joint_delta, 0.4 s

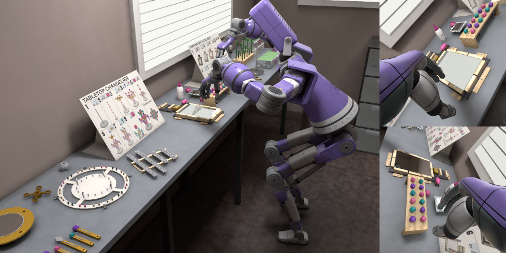R joints 148 74 -83 116 107 -74 1, 471 -231 203, 0 0 -100, 71 70 0, 35, tips 15 22 125, 23 71 125, 6 72 126, -10 40 66. L joints 140 78 -83 120 103 -68 0, 469 232 152, 0 0 -100, -71 71 0, 62, tips 15 -8 125, 21 -85 126, 4 -85 125, -12 -85 122. Torso joints 254. Base. Camera 184 1862 827, 21 -87 -45, -97 -22 -3

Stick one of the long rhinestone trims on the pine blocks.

R500499500500499500502501t500499500i500499500r500500500 L500501500499501500498501t500500500i500500500m500500500r500500500 B513569494
